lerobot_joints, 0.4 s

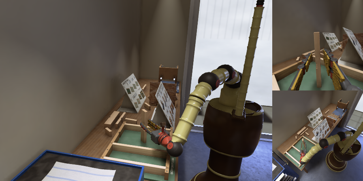R joints -74 69 14 57 -76 102 -38, 469 553 948, 83 -56 1, -56 -83 0, 42. Torso joints 245. Base. Camera 28 1545 1506, 44 -85 -30, -88 -47 2
{"j1.pos": -73.5, "j2.pos": 69.3, "j3.pos": 13.8, "j4.pos": 57.0, "j5.pos": -76.5, "j6.pos": 101.9, "j7.pos": -38.1, "grip.pos": 32, "t1.pos": 244.7, "forward.pos": 0.0, "left.pos": 0.0, "turn_left.pos": 0.0}

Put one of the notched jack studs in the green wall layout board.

{"j1.pos": -73.5, "j2.pos": 69.2, "j3.pos": 13.8, "j4.pos": 57.0, "j5.pos": -76.5, "j6.pos": 101.9, "j7.pos": -38.1, "grip.pos": 6, "t1.pos": 244.7, "forward.pos": 0.0, "left.pos": 0.1, "turn_left.pos": 0.0}
